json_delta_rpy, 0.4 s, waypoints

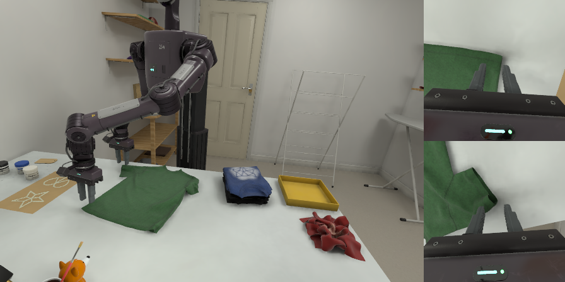R 302 -75 48, 0 0 -100, 40 -92 0, 35. L 550 120 48, 5 2 -100, 39 -92 0, 30. Base. Camera 797 878 548, -74 -58 -34, -64 76 7

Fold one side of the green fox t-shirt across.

{"right": {"position": {"x": -0.2, "y": 4.8, "z": -26.0}}, "left": {"position": {"x": 3.7, "y": 3.1, "z": -25.3}}, "base": {"forward": 0.0, "left": -0.1, "turn_left": 0.0}}
